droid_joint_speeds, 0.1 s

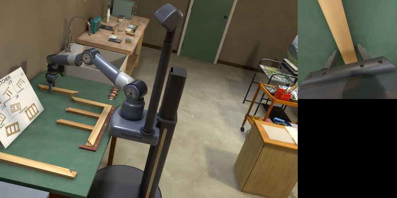R joints 22 79 28 0 73 154, 676 -250 20, 0 0 -100, -7 100 0, 62. Torso joints 538. Base. Camera -11 1493 1002, -1 -89 -46, -98 -9 20

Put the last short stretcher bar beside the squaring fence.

[-0.01, -0.03, 0.07, -0.02, -0.07, 0.02, 0.80, 0.000, 0.000, 0.000, 0.00]
